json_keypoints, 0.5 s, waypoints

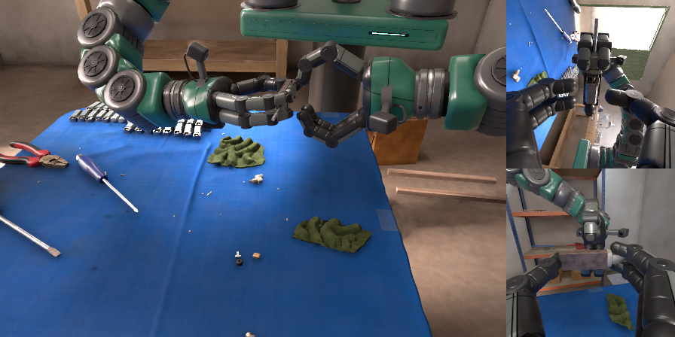R 750 23 881, -5 99 14, 100 5 2, 56, tips 0 -41 145, 12 33 146, -12 31 146. L 749 42 883, -2 -99 -15, 0 -15 99, 32, tips 0 25 129, 12 -24 131, -12 -24 131. Camera 1211 144 1088, -77 -29 -57, -33 94 -2
{"right": {"points": [756.3, -95.2, 864.3, 712.1, 21.5, 880.4, 787.8, 25.4, 882.0], "thumb": [0.0, -41.3, 145.1], "index": [11.5, 32.6, 146.3], "middle": [-11.5, 30.7, 146.3]}, "left": {"points": [752.1, 160.3, 900.9, 749.3, 37.8, 908.3, 749.3, 45.8, 856.8], "thumb": [0.0, 25.4, 129.4], "index": [11.5, -23.6, 131.0], "middle": [-11.5, -24.0, 130.6]}}

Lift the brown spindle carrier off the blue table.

{"right": {"points": [756.3, -95.8, 864.4, 719.3, 21.3, 880.7, 780.6, 24.4, 881.9], "thumb": [0.0, -9.7, 137.3], "index": [11.5, 7.2, 139.3], "middle": [-11.5, 6.0, 139.3]}, "left": {"points": [747.8, 174.0, 903.9, 744.8, 51.4, 911.0, 744.9, 59.5, 859.5], "thumb": [0.0, 25.3, 129.4], "index": [11.5, -23.7, 130.9], "middle": [-11.5, -24.4, 130.4]}}
